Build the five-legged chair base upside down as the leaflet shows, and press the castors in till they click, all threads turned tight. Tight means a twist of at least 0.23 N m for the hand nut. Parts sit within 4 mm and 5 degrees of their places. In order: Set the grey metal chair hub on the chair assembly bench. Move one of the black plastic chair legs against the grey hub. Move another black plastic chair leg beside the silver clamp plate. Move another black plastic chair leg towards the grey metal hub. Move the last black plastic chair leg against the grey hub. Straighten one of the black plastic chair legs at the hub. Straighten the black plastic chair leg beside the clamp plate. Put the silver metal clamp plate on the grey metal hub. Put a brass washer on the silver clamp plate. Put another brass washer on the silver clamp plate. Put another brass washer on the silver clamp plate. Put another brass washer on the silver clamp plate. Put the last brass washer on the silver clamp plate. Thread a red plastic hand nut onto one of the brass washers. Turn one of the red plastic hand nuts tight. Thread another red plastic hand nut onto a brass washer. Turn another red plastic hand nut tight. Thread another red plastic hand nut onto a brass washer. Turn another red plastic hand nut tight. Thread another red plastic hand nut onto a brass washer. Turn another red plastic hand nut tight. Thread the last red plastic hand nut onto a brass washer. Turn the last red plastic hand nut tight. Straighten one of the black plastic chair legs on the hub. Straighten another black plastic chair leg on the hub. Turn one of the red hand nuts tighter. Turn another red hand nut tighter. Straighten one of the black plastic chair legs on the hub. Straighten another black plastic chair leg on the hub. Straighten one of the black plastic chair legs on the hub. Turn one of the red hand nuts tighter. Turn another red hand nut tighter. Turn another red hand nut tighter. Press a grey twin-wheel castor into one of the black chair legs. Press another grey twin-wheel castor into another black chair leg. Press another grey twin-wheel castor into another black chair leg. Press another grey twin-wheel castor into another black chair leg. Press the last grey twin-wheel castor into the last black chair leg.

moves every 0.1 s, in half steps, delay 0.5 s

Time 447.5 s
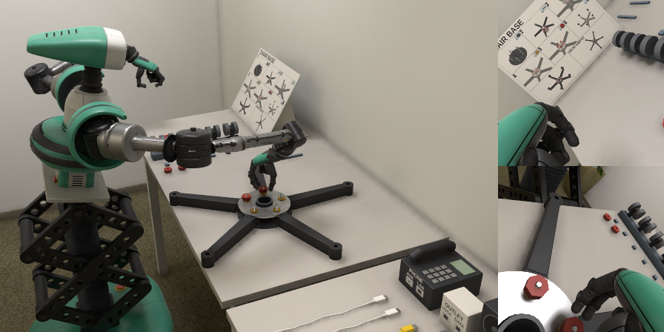C528 R507725636501600501412500547036t515522625i524572625m507572625r490540566l479539559e460664584 L395697795500600501401501489021t517478607i517428608m507456575r491460566l478461560e297672764

R499500498496472500500
hold
hold
R501500502500502500500t500504499i500497500m500498500
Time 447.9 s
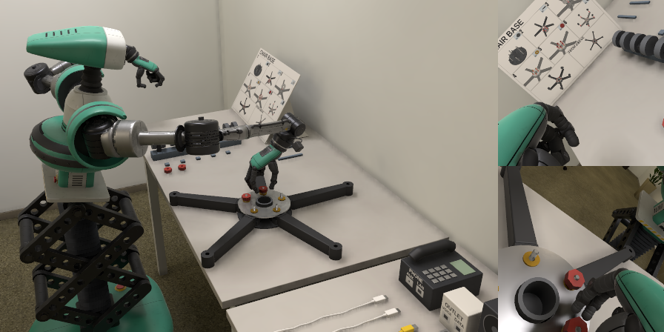C528 R507726636501600501403501476036t515522625i524572625m507572625r490540566l479539559e464664600 L395697795500600500401500489021t517478607i517428608m507456575r491460566l478461560e297672764

Rt500506499i500492500m500492500
Ri500495500m500490500
R498500501500506500500t500503500i499495500m500495500
R500500500500528500500t500499501i499499500m500499500
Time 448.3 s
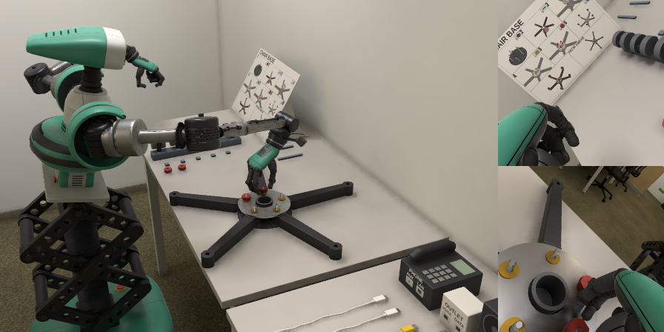C528 R507726636501600500416500446036t515522625i524572625m507572625r490540566l479539559e465662602 L395697795500600500401501489021t517478607i517428608m507456575r491460566l478461560e297672764

R500502500500558500500t501509498i499495499m499495498r500500499l500500499
R500500500500586500500t502518495i499491497m499491496r500500497l500500497e497510475
R500500500503606501500t501513497i499493498m499492497
R498498501502614499500t501513496i499493498m500492497r500500497l501500498e485504431
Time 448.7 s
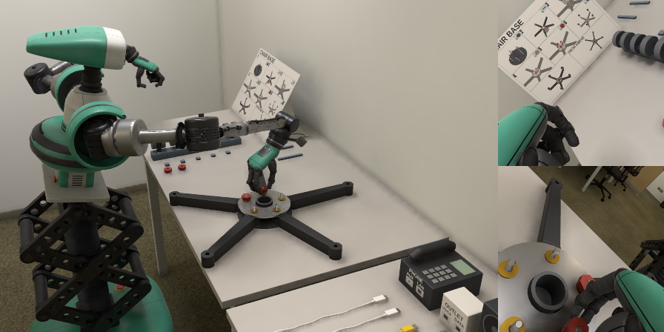C528 R507726637500600500415500447026t515526624i524566625m507566626r490540566l479539559e465662602 L395697795501600500401501489021t517478607i517428608m507456575r491460566l478461560e297672764

R498496501502616499500t501515495i499492497m500491496r500500497l501501498
R501496502502618499500t501518494i498490497m500490496l500501498e464498402
R501496502502618499500t502520493m499488495r500500497l500500498
R501494502502616499500t502521493i498489497l500500498e444494399
